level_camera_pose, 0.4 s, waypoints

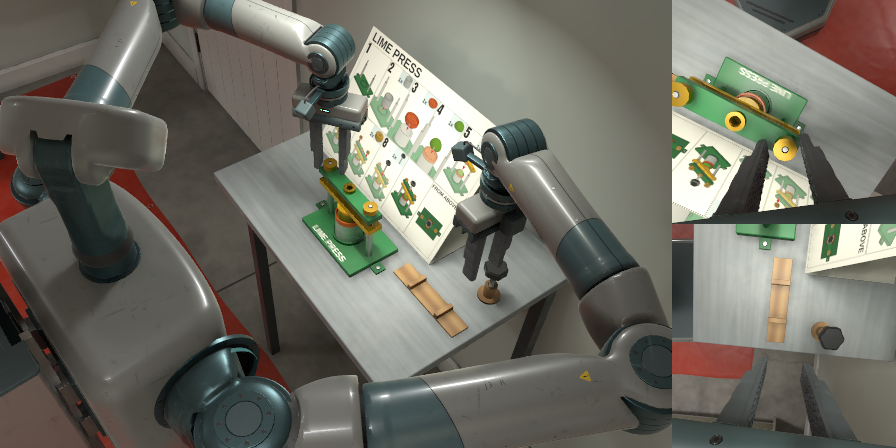R 234 891 680, -1 100 0, 86 0 51, 43. L -17 925 955, 0 100 0, -94 0 35, 39. Base. Camera 1078, -1 76 65, 100 1 0
R559723420499600500586500551043 L496731489500600500406500535039 B500500500

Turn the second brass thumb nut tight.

L496731489500600500403500525000
